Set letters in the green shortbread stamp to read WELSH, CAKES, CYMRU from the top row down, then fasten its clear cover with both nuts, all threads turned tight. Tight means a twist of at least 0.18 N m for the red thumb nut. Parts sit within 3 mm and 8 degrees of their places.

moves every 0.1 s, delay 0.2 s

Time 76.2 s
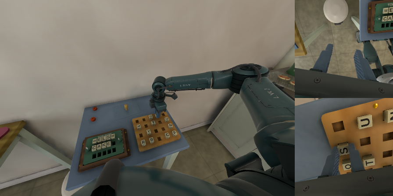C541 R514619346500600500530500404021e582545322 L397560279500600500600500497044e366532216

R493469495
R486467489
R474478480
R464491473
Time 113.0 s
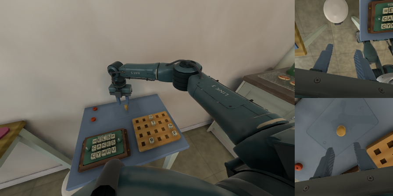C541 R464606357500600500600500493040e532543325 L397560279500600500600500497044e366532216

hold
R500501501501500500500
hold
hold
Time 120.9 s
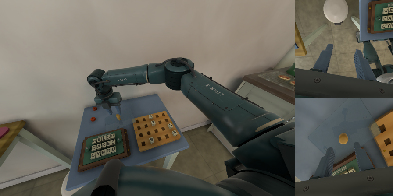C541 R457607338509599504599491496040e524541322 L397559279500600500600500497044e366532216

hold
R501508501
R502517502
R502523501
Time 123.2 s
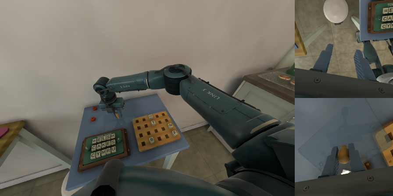C541 R458614340509599505600491496020e525545322 L397559279500600500600500497044e366532216

R494482472501503502500
R491491463501503502500
R490497460501503502500
R490500458501503503500
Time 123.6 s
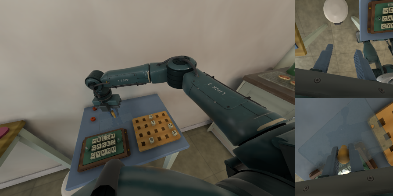C541 R456604332508600506600493493020e526539323 L397559279500600500600500497044e366532216

R491500458501504503500
R491500459501504503500
R490501461502504503500
R492505468501503503500
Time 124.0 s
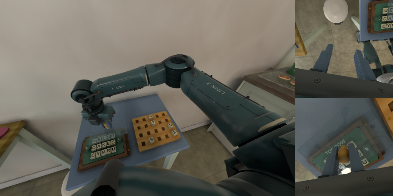C541 R452604314504600508599497488020e523538322 L397559279500600500600500497044e366532216

R495509476
R497508487
hold
R500500500
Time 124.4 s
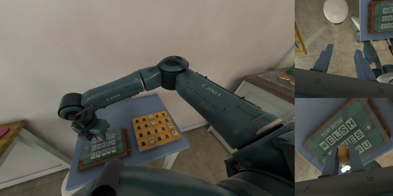C541 R449607302501600509599500485020e519538320 L397559279500600500600500497044e366532216

hold
hold
hold
R500503500
R501506500
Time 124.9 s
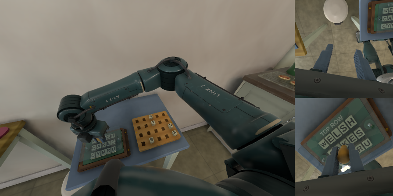C541 R449607301501600508599500485020e518539319 L397559279500600500600500497044e366532216

R501507500
R500506500
R500507500
R500508500
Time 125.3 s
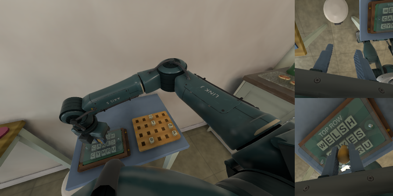C541 R449610301501600508599500485020e518540320 L397559279500600500600500497044e366532216

R500507500
R500505500
R500503500
hold
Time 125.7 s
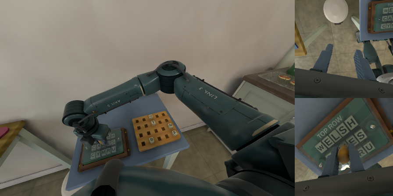C541 R449613301501600509599500485020e518542319 L397559279500600500600500497044e366532216

hold
R500501500500500499520
hold
R500501500
hold
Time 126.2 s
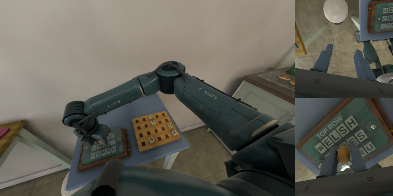C541 R449613301502600508599500485030e518542319 L397559279500600500600500497044e366532216

hold
hold
R500493500
R500482500
R503471501
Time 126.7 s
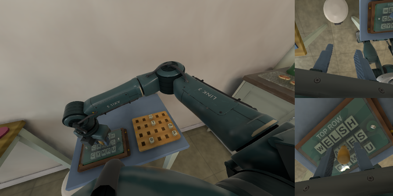C541 R449613301502600508599499485040e517542319 L397559279500600500600500497044e366532216

R510463504
R523468507
R538481512e539484513
R548492515e548489514 L501504505500495500500
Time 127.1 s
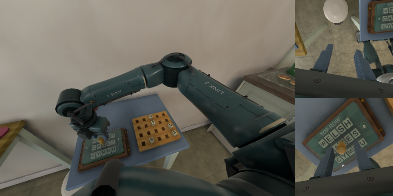C541 R452601302502600509599500485040e520536320 L397559279500600500600500497044e366532217

R552496517e553493512 L501512513500486500500
R552497516e555496509 L502521521500475500500
R552497516e556497505 L502529528500467500500
R552497517e555496500 L503533534500461500500
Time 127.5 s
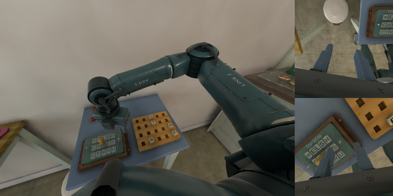C541 R472597308501600509599500485040e539531326 L397563282500600500599500511044e366532218

R552497517 L504536537501458500500
R552497516 L504537538501456501500
R552496516 L503537538501456501500
R551497516 L503537539501456500500e508503534
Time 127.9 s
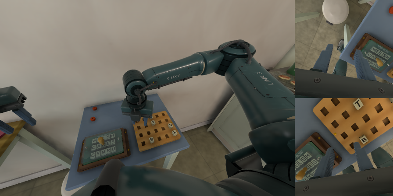C541 R494595315501600509599500485040e563529326 L398577296500600499578501563044e367532228

R549497516 L504537539501456500500
R543497513 L504537539501455500500
R535498511 L503538539501455500500
R523499507 L503536537501456500500
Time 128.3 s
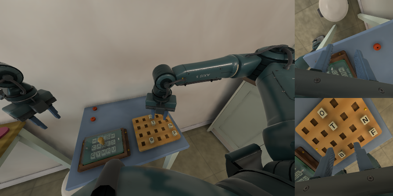C541 R515594322501600509599500485040e586531319 L400593312499600499525501597044e370534242

L503534535501456500500
L506531531501463500500
L510529527501475500500e518510528
L514525522501487501500
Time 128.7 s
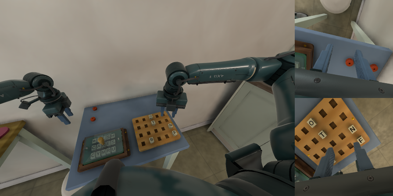C541 R523594324502600509599500485040e597533313 L401608328500600499462501592044e376540257

L516521517
R500500500 L513515511
L506507505500500500500
hold
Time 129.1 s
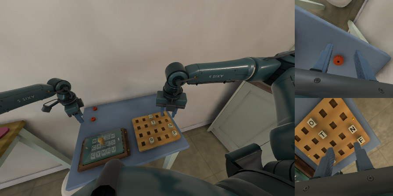C541 R523594324502600509599499485040e596533313 L407618336499600499447500585044e383544267

hold
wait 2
L505500502
L510500503
L513500504
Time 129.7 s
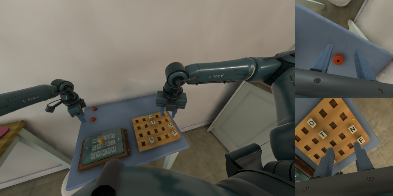C541 R523594324502600509599499485040e596533313 L408619337499600499446500584044e385545268

L512500504
L508500503
hold
hold
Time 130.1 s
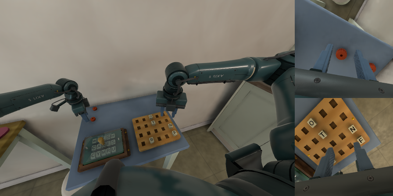C541 R523594324502600509599499485040e596533313 L412619338499600499447500585044e387546271

hold
L507505504
L513511508
L512514507
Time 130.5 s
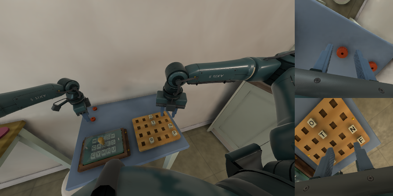C541 R523594324502600509599499485040e596533313 L413619339499600499446500584044e387546271

L506513504501500500493
L501510501
L500507500
L500504501
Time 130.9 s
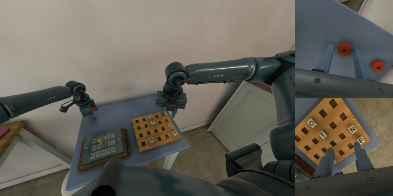C541 R523594324502600509599499485040e596533313 L417625341499600499446500584037e391548274

hold
hold
L500499500500500500463
hold
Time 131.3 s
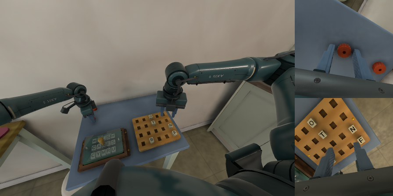C541 R523594324502600509599499485040e596533313 L417626341499600500447500584037e391550274

L500500500
hold
hold
hold
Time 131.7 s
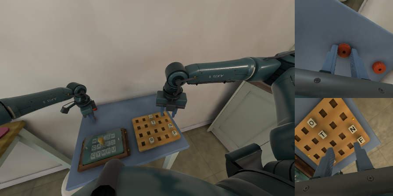C541 R523594324502600509599499485040e596533313 L417626341499600500447500584025e391549274

L500488500500498500500
L500474499500493500500
L501460498500479500500
L502456493500464500500
L504465486500454500500
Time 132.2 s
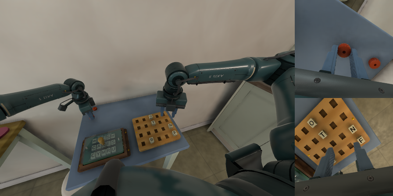C541 R523594324502600509599499485040e596533313 L417619341499600500440500580025e390547274

L507479478500449500500e489484488
L509490471500446499500
L511496468500444500500
L511499465500442500500
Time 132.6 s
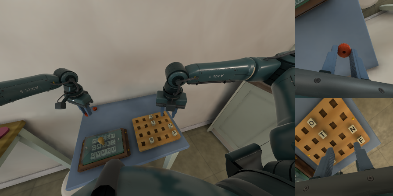C541 R523594324502600509599499485040e596533313 L420606334499600500403499525025e386539270

L512500464500442500500
L512500464500443500500
L512501464500443500500e489495483
L512501464500443500500e490495484
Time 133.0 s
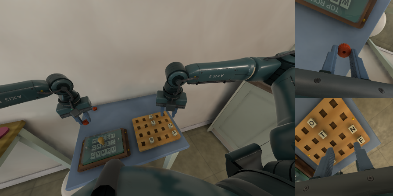C541 R523594324502600509599499485040e596533313 L425605319499600500416499446025e380537262

L512501464500443499500e492498486
L511501467500442500500e493499488
L509503472500446500500e495500490
L507508478500462500500e496502493
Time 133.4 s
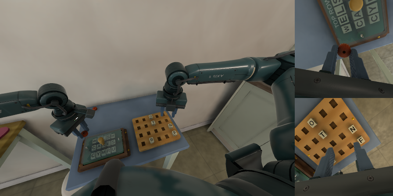C541 R523594324502600509599499485040e596533313 L430606304500600500483500402025e376536255

L505512483499480499500
L503509491
L501504497500498500500
hold
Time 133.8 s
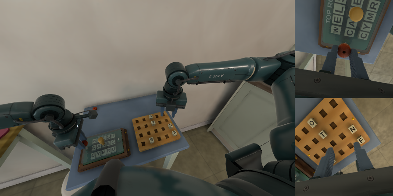C541 R523594324502600509599499485040e596533313 L432609295500600499529499404025e374536252

hold
L500505499500499500500
L500510499
L500510499500499500500
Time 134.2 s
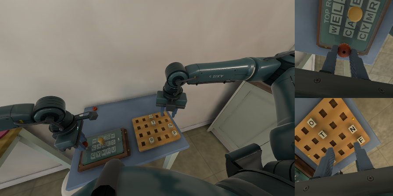C541 R523594324502600509599499485040e596533313 L433609295500600500530500405025e374537252

L500508499
L500507500500506500500
L500507500500517500500
L500505500500533500500
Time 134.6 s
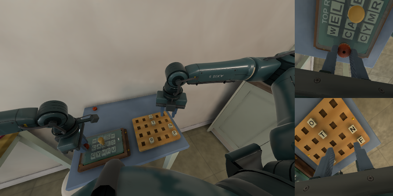C541 R523594324502600509599499485040e596533313 L433613295500600499531500405025e374539252

L500505500500547500500e502499502
Re501499499 L500505500499555500500e500497502
L500505500499556500500e501499502
L499505499499556500500e500500501
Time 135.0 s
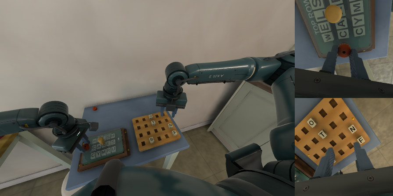C541 R523593324502600509599500485040e596532314 L432613295500600500479500402025e374538253

L499505499499556500500e501501501
L499505499499556500500e501499501
L499505499499556500500e502499502
L499505499499557501500
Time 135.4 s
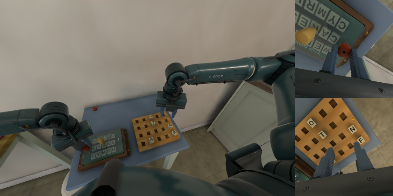C541 R523594324502600509599500485040e596532314 L432613295500600500415500448025e374537253

L498505498499557501500
L498505498499556501500
L498505498499556501500e500498501
L498505499499556501500e502497503
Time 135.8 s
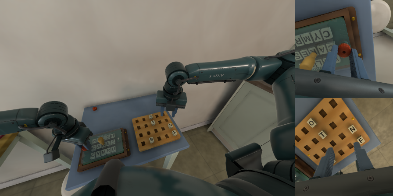C541 R523593324502600509599500485040e596532313 L433613295501600500403500526025e374537253

L497505499499556501500e503498503
L497505499499556501500
L497505499499556502500
L497504499499556502500
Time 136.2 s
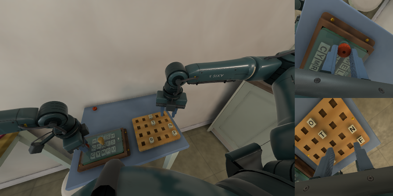C541 R523593324502600509599500485040e596532314 L433613295501600500452500588025e374535253

L497504500499556501500e501498502
L497504500499556501500e501497502
L497504500499556501500e501498502
L497504500499556501500e500499501
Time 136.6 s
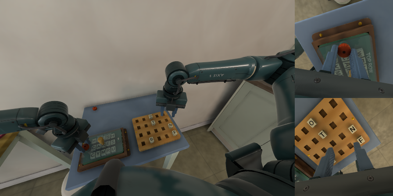C541 R523593324502600509599500485040e596532314 L433614295501600500530500595025e375535253

L497504501499556501500e501499502
L497504501499556501500e500499501
L498504501499556501500e501499502
L498504501500556501500e502499502
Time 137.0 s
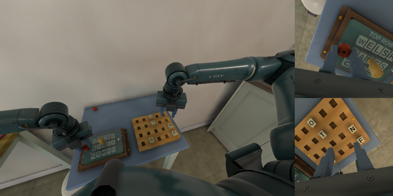C541 R523594324502600509599500485040e596532314 L433614295501600500590500544025e375535254

R500500501 L498504501500556501500e501499502
L498504501500557501500e501499502
L499504501500553501500
L499504501500534501500
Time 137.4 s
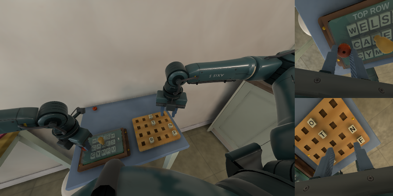C541 R523594324502600509599500485040e596532313 L433614295501600499594499466025e375534253

hold
hold
hold
L499504501500500501511
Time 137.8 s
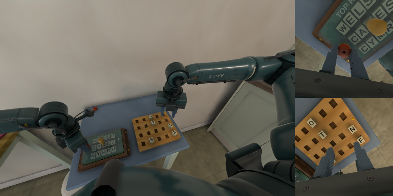C541 R523594324502600509599499485040e596532314 L433614295500600499573499432025e375534254

hold
hold
hold
L500499499500487500500
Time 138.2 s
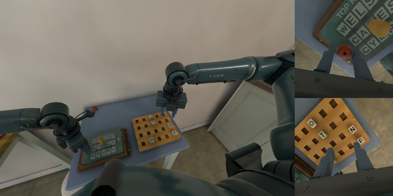C541 R523594324502600509599499485040e596532313 L432615295500600499573500432036e376534254

L500499500500464500500
L500499500501446500500e501500500
L500499500501439500500
L500499500501439500500
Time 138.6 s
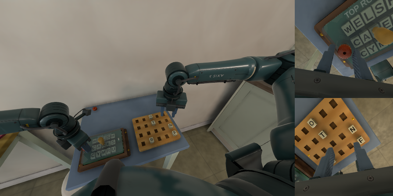C541 R523594324502600509599499485040e596532313 L432615295500600499592500460036e375534254

L500499500500439500500
L500499500500439500500e501500501
L500500500500438500500
L500500500501438500500
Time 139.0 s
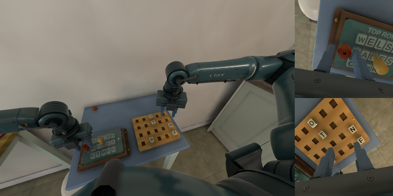C541 R523593324502600509599499485040e596532313 L432614295500600499589501546036e375534253

L500500500501438500500e499501499
L500500499501439500500
L500500500500439500500
L500500500500439500500e500501500
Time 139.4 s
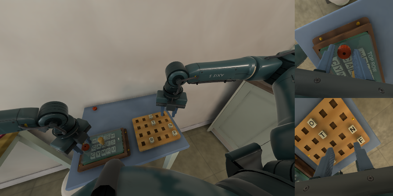C541 R523593324502600509599499485040e596532313 L432614295500600500520501598036e375535253

L500500500501439500500
L500500500501439500500
L500500500500439500500e500501500
L500500500500438500500
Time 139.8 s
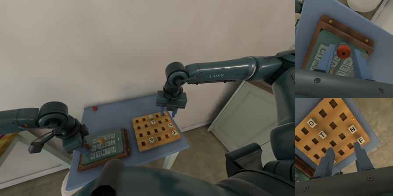C541 R523594324502600509599499485040e596532313 L432614295500600500437500578036e375536253

L500500500500438501500
L500500500501439501500
L500500500501439500500e499500499
L500500500501439500500
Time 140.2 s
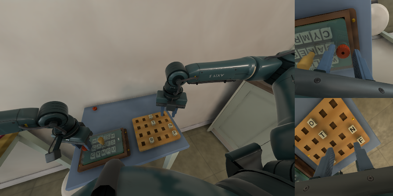C541 R523593324502600509599499485040e596532313 L432614295500600499400500499036e375537253

L500500500500439500500
L500501500500439500500e500502500
L500500500500439500500
L500500500501438500500
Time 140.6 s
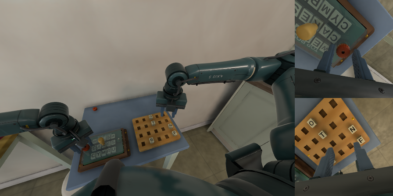C541 R523594324502600509599499485040e596532313 L432615295500600499437499422036e374538253

L500500500501438500500e501502500
L500500500500453500464
L500500500500480500500
L500500500500503500500
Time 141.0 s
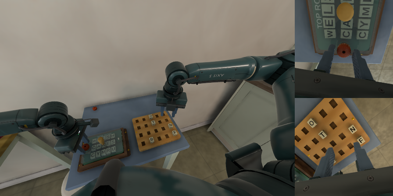C541 R523593324502600509599499485040e596531313 L432613295500600500519500402036e374538252

L500500500500516500500
L500500500500529500500
L500500500500545500500e502497502
L500500499499555500500
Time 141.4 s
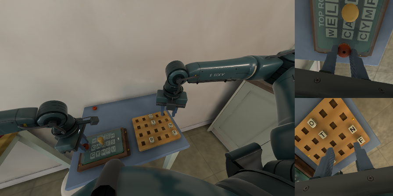C541 R523593324502600509599499485040e596532313 L432613295500600500513500401025e374538252

L500500499499558500500
L500500499499559500500e502498502
L500500499499559500500
L499500499499559501500
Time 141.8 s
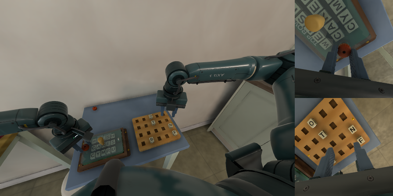C541 R523593324502600509599499485040e596532313 L432614295500600500439500420025e374537252

L499500499499559501500e500497501
L499500499499560501500
L498500499499560501500
L498500499499559501500e501496501
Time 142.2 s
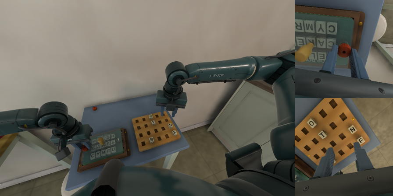C541 R523594324502600509599499485040e596532313 L433614295500600500400500494025e374537252

L498501499499559501500
L497501499499559501500
L497501499499559501500
L497501500499559502500e502496503
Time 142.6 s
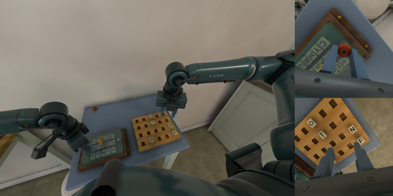C541 R523594324502600509599500485040e596532313 L433614295501600500430501572025e374536253

L497501500500559502500
L496501500500559501500
L496501501499559501500e501497501
L496501501500559501500e501496501
